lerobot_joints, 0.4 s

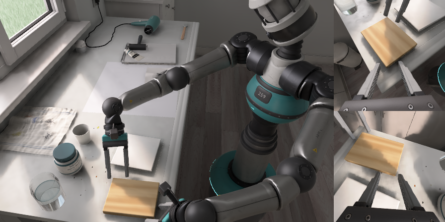R joints 71 15 -44 32 -102 72 -60, 630 -90 23, 27 55 -79, 90 -44 1, 48. L joints 72 26 -66 45 -80 70 -61, 593 99 21, 19 -59 -79, -95 -31 0, 50. Torso joints 91. Camera 753 413 756, -40 -63 -67, -84 54 0
{"right_j1.pos": 70.9, "right_j2.pos": 14.6, "right_j3.pos": -44.3, "right_j4.pos": 31.7, "right_j5.pos": -102.0, "right_j6.pos": 72.3, "right_j7.pos": -60.0, "right_grip.pos": 60, "left_j1.pos": 72.3, "left_j2.pos": 25.8, "left_j3.pos": -65.6, "left_j4.pos": 45.4, "left_j5.pos": -79.9, "left_j6.pos": 70.0, "left_j7.pos": -61.4, "left_grip.pos": 62, "t1.pos": 90.8}

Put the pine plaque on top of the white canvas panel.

{"right_j1.pos": 70.5, "right_j2.pos": 14.0, "right_j3.pos": -44.4, "right_j4.pos": 30.0, "right_j5.pos": -101.9, "right_j6.pos": 71.3, "right_j7.pos": -61.4, "right_grip.pos": 60, "left_j1.pos": 71.5, "left_j2.pos": 25.1, "left_j3.pos": -65.6, "left_j4.pos": 44.0, "left_j5.pos": -80.0, "left_j6.pos": 69.2, "left_j7.pos": -62.6, "left_grip.pos": 62, "t1.pos": 90.7}
